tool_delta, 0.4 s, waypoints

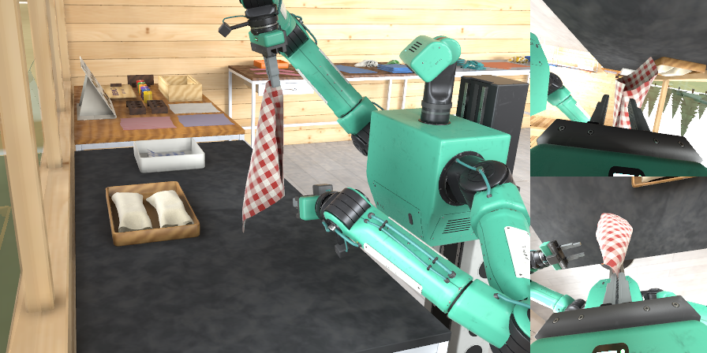R 27 210 1285, 21 97 9, -35 -1 94, 2. L 105 459 1143, -30 28 91, -95 0 -32, 36. Base. Camera 649, 1 33 94, 100 -2 0

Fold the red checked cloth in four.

R500499500500500502498 L500500500 B500500500
